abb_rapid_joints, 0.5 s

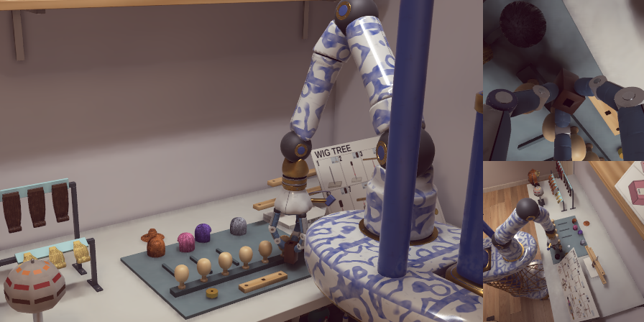R joints 21 38 29 138 -69 18 -47, 360 31 79, 1 0 -100, -45 90 0, 21, tips 0 -14 145, 20 10 146, -17 9 146. Torso joints 589. Base. Camera -736 963 747, 78 -55 -30, -58 -82 1
MoveAbsJ [20.7,38.4,28.5,137.9,-68.8,18.4,-46.5], vmax, fine, tool0;
g_MoveTo 21.3;
Set_thumb [0.0,-14.3,145.0];
Set_index [20.0,10.1,145.8];
Set_middle [-17.2,8.6,146.1];
Set_torso [588.5];
Set_base [0.0,0.0,0.0];

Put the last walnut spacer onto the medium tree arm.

MoveAbsJ [25.1,36.1,33.5,138.4,-62.9,21.2,-52.3], vmax, fine, tool0;
g_MoveTo 6.5;
Set_thumb [0.0,-9.4,142.6];
Set_index [8.6,6.6,141.4];
Set_middle [-6.2,4.6,141.1];
Set_base [-0.2,0.0,0.0];
